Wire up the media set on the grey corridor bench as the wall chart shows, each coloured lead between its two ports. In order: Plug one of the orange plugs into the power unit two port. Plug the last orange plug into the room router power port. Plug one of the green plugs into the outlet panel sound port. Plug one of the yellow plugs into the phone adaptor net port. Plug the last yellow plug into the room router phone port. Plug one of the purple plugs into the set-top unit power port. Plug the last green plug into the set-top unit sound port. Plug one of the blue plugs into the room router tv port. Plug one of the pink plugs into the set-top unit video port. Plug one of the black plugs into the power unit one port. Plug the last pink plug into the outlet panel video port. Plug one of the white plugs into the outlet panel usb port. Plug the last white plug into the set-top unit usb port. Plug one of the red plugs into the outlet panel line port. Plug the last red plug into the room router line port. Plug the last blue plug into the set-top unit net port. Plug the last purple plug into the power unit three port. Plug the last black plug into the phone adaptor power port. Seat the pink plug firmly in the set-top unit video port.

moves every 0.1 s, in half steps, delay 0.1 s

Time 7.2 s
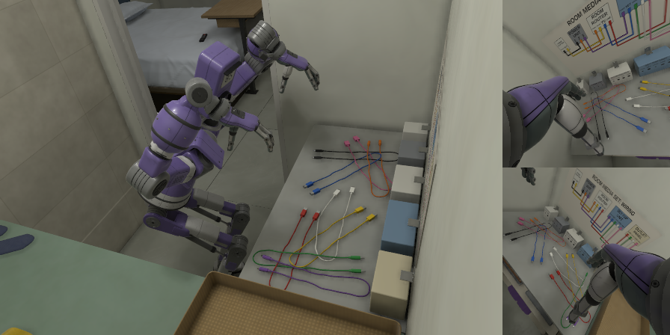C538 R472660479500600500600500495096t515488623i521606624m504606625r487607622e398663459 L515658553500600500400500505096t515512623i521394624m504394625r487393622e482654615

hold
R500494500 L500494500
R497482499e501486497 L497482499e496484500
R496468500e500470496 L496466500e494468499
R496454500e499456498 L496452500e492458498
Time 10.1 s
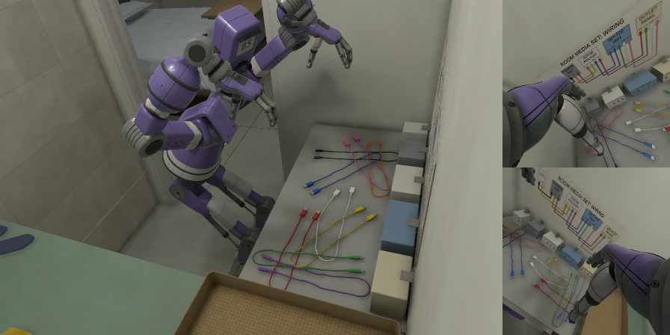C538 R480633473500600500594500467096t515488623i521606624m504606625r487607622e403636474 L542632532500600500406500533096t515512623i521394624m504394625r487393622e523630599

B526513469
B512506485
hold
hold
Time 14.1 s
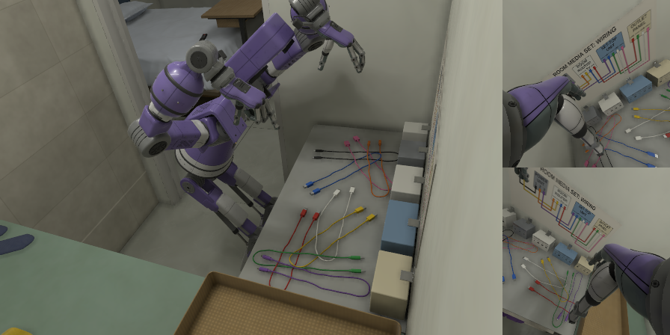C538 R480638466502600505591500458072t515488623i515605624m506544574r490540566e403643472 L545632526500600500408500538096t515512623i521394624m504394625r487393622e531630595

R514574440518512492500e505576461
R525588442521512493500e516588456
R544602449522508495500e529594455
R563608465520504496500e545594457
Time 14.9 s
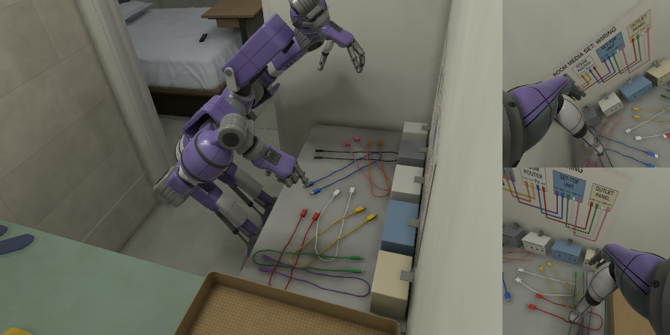C538 R502677452510594532588507453072t515488623i515605624m506544574r490540566e422680456 L545632526500600500408500538096t515512623i521394624m504394625r487393622e531629595

R630574578504482498500e613560490
R623552592499482498500e612544499
R614538602494480496500e609532506
R600524603491480495500e600518512
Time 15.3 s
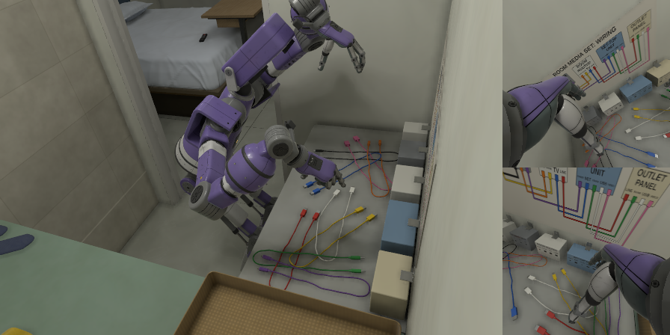C538 R525690467506593535592508463072t515488623i515605624m506544574r490540566e441689455 L545632526500600500408500538096t515512623i521394624m504394625r487393622e531629595

R586516603489480494500e594508517
R569508592489482494500e579502519
R550504579491486495500e562498518
R537502563494490496500e547496515
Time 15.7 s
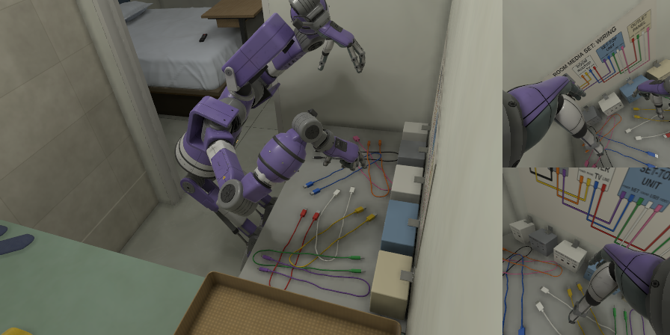C538 R545694489504596528597502477072t515488623i515605624m506544574r490540566e463691459 L546632526500600500408500538096t515512623i521394624m504394625r487393622e531629595

R524500542494492496500
R510500520
R502500506
hold
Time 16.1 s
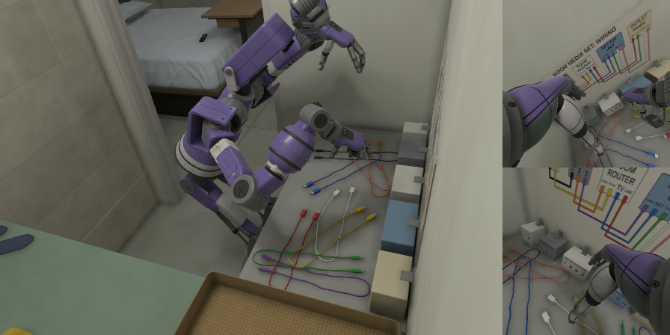C538 R549694497505597525598500482072t515488623i515605624m506544574r490540566e468691461 L546632526500600500408500538096t515512623i521394624m504394625r487393622e531629595

hold
hold
R509510520t500505501i500490501
R517520545t500511501i500484500
R525528565t500511501i500484497
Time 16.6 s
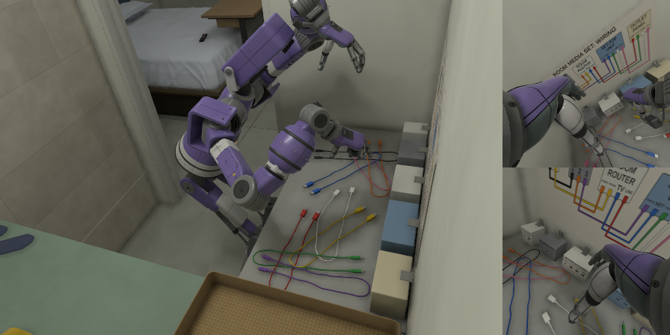C538 R550695499505597526598500482066t515490624i515600625m506544574r490540566e470692462 L545632526500600500408500538096t515512623i521394624m504394625r487393622e531629595

R529532575t500511500i500487489
R530538583t500510495i501487484
R532538586t500512488i501489487
R532538586t501512483i501490493
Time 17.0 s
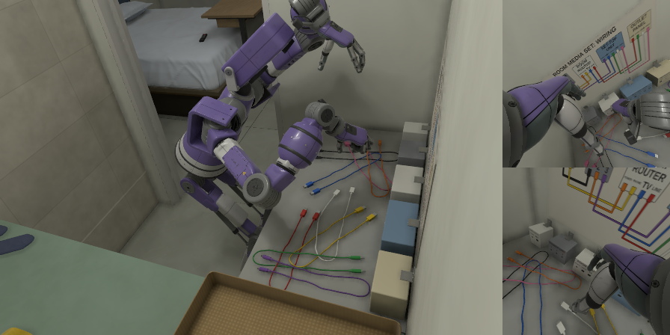C538 R556702515505597525598500482041t515506622i516579612m506544574r490540566e480696469 L545632526500600500408500538096t515512623i521394624m504394625r487393622e531629595

R532538586502502499500t501509486i501491498e549518540
R532540586t501511492i501489499e548516543
R534540586502504499500t501511498i501495500
R533540584504504498500t501512499i501495500
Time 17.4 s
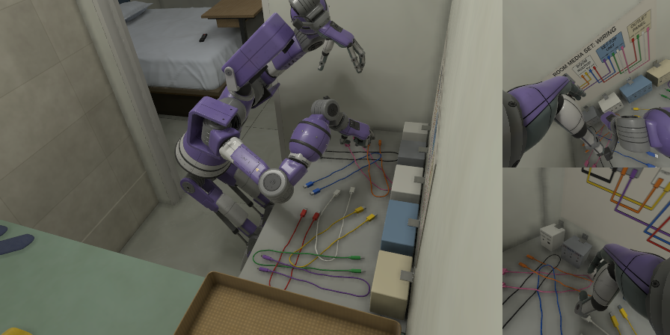C538 R563710533505596526598500481021t517519607i517567608m506544574r490540566e491700478 L545632526500600500408500538096t515512623i521394624m504394625r487393622e531629595

R531540585504504498500i500499500
R531542585504504498500t500500499i501494498m500500499r500500499
R531542585504504498500t500496500i500499500m500499500r500500499
R530544581504504498500t500501500m500500501r501500500e533518558
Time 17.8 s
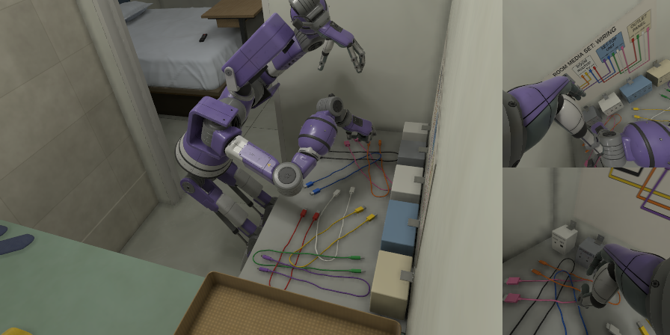C538 R569719551506596528597501478011t517527606i518563607m506544574r490540566e500705490 L545632526500600500408500538096t515512623i521394624m504394625r487393622e531629595

R530548581504506498500m500500501r500500501e529518559
R531552578504506498500t500504500e526522561
R529558575504504498500t500505498i501494497m500500499r500500499e519526561
R525564565503504497500t500501500i499500500r500500499e510530554
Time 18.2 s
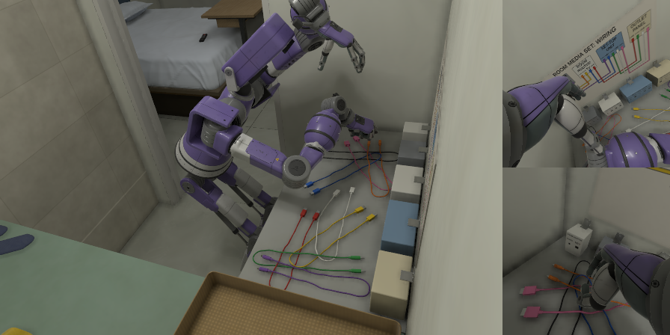C538 R576729567507595530597501474010t517529606i518564608m506543575r490540566e505709503 L545632526500600500408500538096t515512623i521394624m504394625r487393622e531630595

R521568556503504497500i499501500r500500499e503530549
R517566545504504498500r500500501e499530539
R511556532504504498500m500500501
R504532516
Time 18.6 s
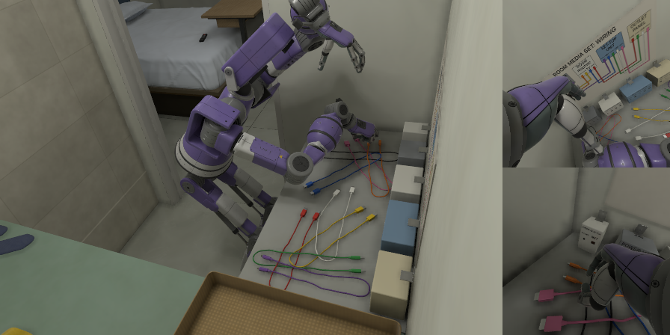C538 R580741578509594532596500472008t517530606i518564607m506543574r490540565e506713511 L545632526500600500408500538096t515512623i521394624m504394625r487393622e531629595

hold
R500502500
hold
R503502501
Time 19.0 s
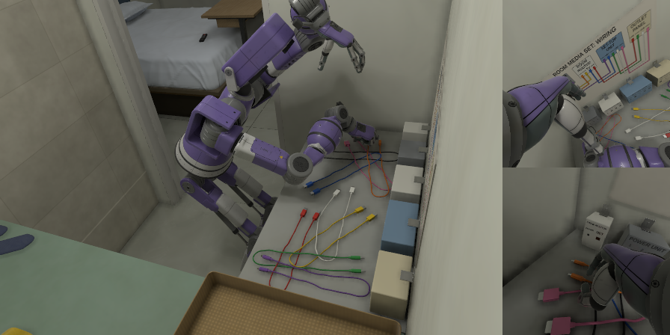C538 R580745580510594533596500471009t517530606i518564607m506543575r490540566e505715513 L545632526500600500408500538096t515512623i521394624m504394625r487393622e531629595

R512510508
R522522512e511490515
R523532514e512482512
R519534509e511482506
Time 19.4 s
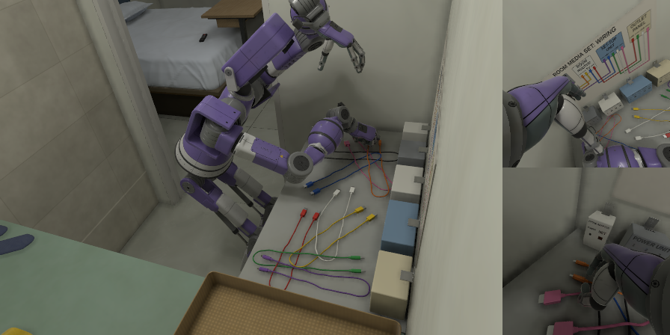C538 R583748582510594533596500471009t517530606i518564607m506543575r490540566e507714515 L545632526500600500408500538096t515512623i521394624m504394625r487393622e531629595

R511528506e508488503
R503522501e504494498
hold
hold
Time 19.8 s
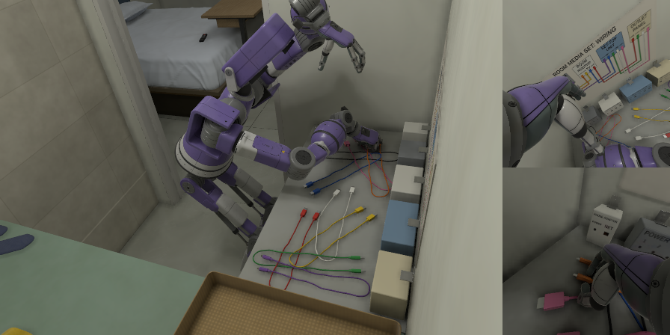C538 R585753583510594533596500471009t517530606i518564607m506543575r490540566e508712516 L545632526500600500408500538096t515512623i521394624m504394625r487393622e531630595

R500504500
Rt500504501i501496501
hold
Ri501495500
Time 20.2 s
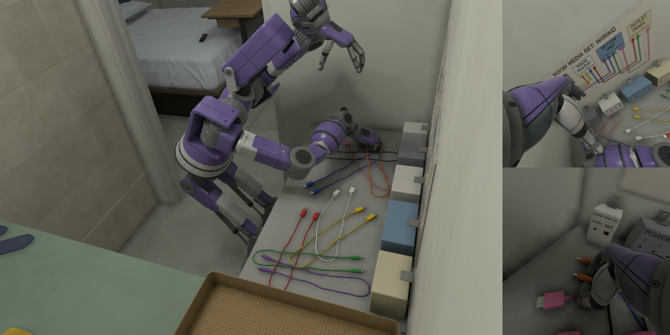C538 R585753583510594533596500471008t518530606i518564608m506543575r490540566e508712515 L545632526500600500408500538096t515512623i521394624m504394625r487393622e531630595

Rt499503500i500495500
Ri500495500
Rt499502500i500495500
Rt499500499i500498499m500500499r500500499
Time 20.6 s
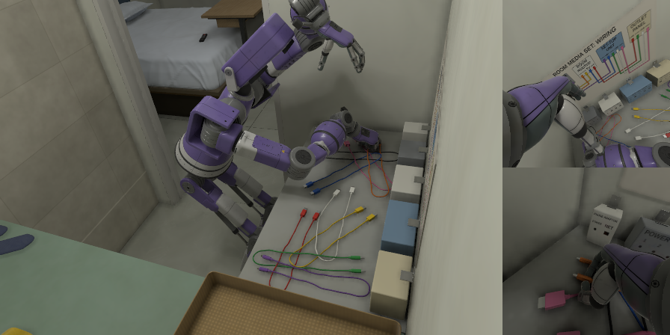C538 R585753583510594533596500471002t518534607i518558608m506543575r490540566e508712515 L545632526500600500408500538096t515512623i521394624m504394625r487393622e531630595

Rt500504497i501494497m500500497r500500497
Rt501508496i502492495
Rm500500497r500500497
R499498498m500500497r500500497
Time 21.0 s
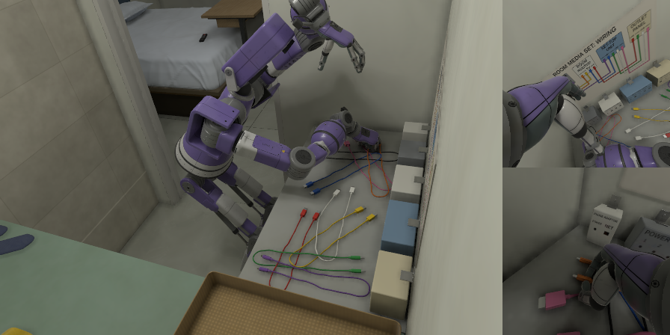C538 R585753583510594533596500471001t518534606i519556607m506543572r490540564e508712515 L545632526500600500408500538096t515512623i521394624m504394625r487393622e531630595

R500490500m500500497r500500497e505486496
R500476500t500506497i500494497m500500497r500500497e511470491
R500462500t500504499i500496499m500500497r500500497e513464490
R500452500t500503499m500500497e510468492
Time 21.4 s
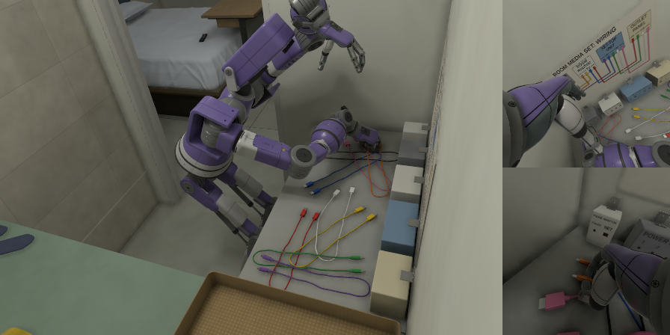C538 R585750583510594533596500471000t518535606i519556607m506543568r490540560e510707514 L545632526500600500408500538096t515512623i521394624m504394625r487393622e531630595

R500446500m500500497r500501498e509472496
R500456500m500501498e507478497
R500480500r500502499
hold
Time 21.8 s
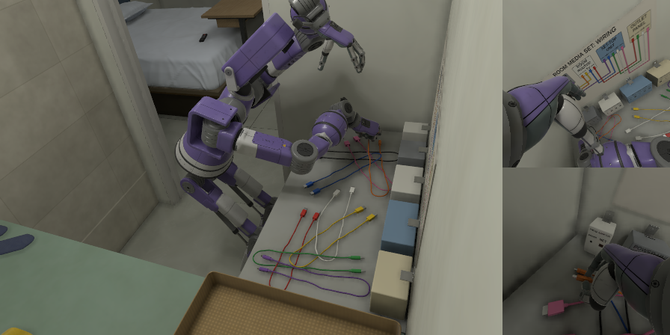C538 R585741583510594533596500471001t518534606i519557608m506544565r490541558e511703513 L545632526500600500408500538096t515512623i521394624m504394625r487393622e531629595

R500500500
hold
R500496496501508502500
R500486489502522506500e508476503
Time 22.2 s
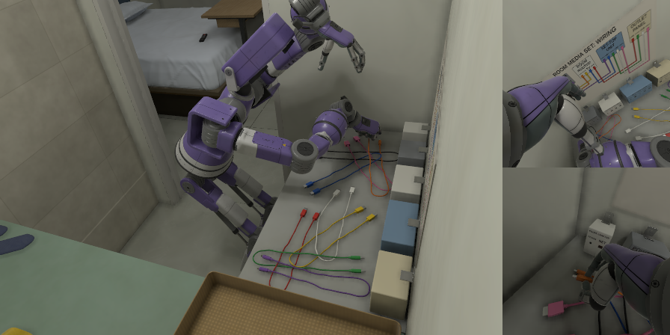C538 R585741582510594533596500471001t518534606i519557608m506544565r490543557e511703513 L545632526500600500408500538096t515512623i521394624m504394625r487393622e531629595

R500478485503532507500e512460502
R499476481504536509500e515454505
R498478479504538509500e514454507
R500476478504538509500e510456509
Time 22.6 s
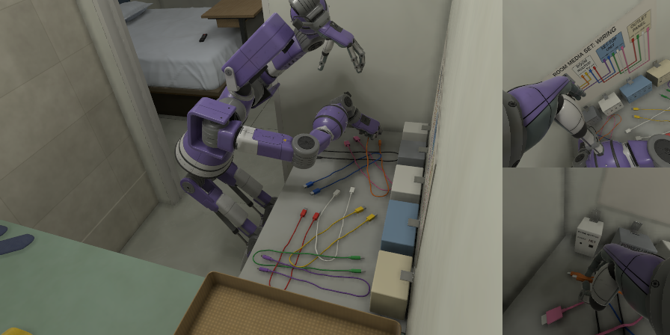C538 R585737579512594533587506450001t518534606i519557608m506544565r490543557e514694514 L545632526500600500408500538096t515512623i521394624m504394625r487393622e531630595

R501478476506536508500e508466508
R499484477506536508500e505476507
R498490475505536507500e507472506
R499490472507536506500e506476504
